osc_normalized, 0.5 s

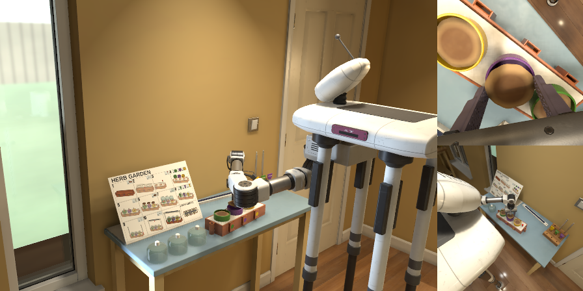R 594 138 110, 0 0 -100, -85 53 0, 66. Base. Camera -710 1349 900, 74 -62 -28, -64 -77 3

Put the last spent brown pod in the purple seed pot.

[-0.001, -0.005, -0.094, 0.000, 0.000, 0.000, -0.03, 0.000, 0.000, 0.000]
